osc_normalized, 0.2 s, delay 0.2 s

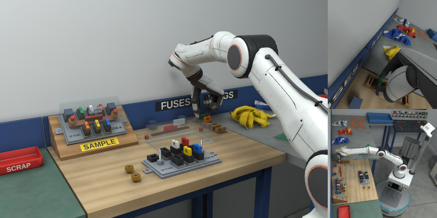R 315 -770 44, 10 -15 -98, -82 -58 0, 10, tips 21 42 176, 22 87 178, 10 61 97, -14 57 87, -30 57 78. Base. Camera 310 536 415, 12 -96 -26, -99 -12 -2

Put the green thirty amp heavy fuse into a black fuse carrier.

[0.011, 0.048, 0.195, 0.001, 0.000, 0.050, 1.00, 0.000, 0.000, 0.000, 0.000, 0.000, 0.000, 0.000, 0.002, -0.015, 0.001, 0.004, -0.015, -0.003, 0.007, -0.018, 0.000, 0.000, 0.000]
